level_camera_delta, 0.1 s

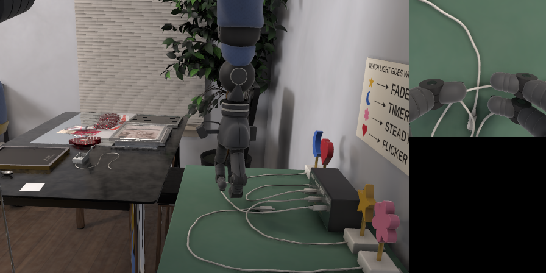R 70 354 819, -1 100 -6, -15 6 99, 25, tips 0 -24 159, 15 23 160, -15 23 160. Camera 402, 1 26 96, 100 -3 0

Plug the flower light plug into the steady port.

R480519494507499501500i500501500m500500500
